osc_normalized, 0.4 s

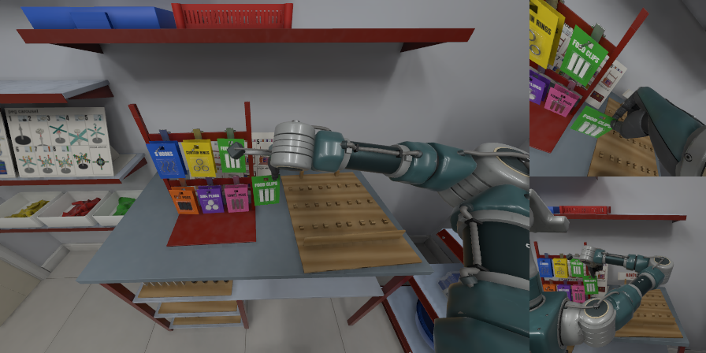R 535 -109 307, 20 -1 -98, 97 -16 20, 0, tips 15 41 124, 16 53 126, 7 45 64, -10 41 58, -21 41 53. Base. Camera 139 -17 627, 77 -12 -63, -16 -99 0

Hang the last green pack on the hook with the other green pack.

[0.046, 0.448, 0.339, 0.032, 0.019, -0.010, 1.00, 0.000, 0.000, 0.000, 0.000, 0.000, 0.000, 0.000, 0.000, 0.000, 0.000, 0.000, 0.000, 0.000, 0.000, 0.000, 0.000, 0.000, 0.000]
